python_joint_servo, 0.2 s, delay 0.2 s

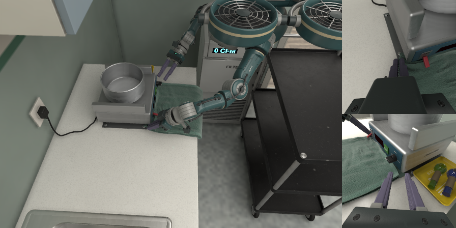R joints 58 5 -81 80 -153 34 36, 430 171 950, 52 70 -49, 80 -60 -1, 30. L joints 35 53 -3 51 74 -65 -47, 461 471 935, 66 -17 -73, -23 -97 3, 3. Torso joints 583. Camera 338 1072 1796, 4 -62 -79, -100 -5 0
right.servo_j([1.008, 0.081, -1.414, 1.391, -2.672, 0.598, 0.634])
right.gripper.move(0.030)
left.servo_j([0.607, 0.918, -0.046, 0.889, 1.294, -1.141, -0.815])
left.gripper.move(0.003)
torso.move(0.583)

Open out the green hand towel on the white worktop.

right.servo_j([1.073, -0.170, -1.373, 1.399, -2.691, 1.209, 0.910])
left.servo_j([0.715, 0.887, -0.057, 0.733, 1.315, -1.152, -0.945])
left.gripper.move(0.006)
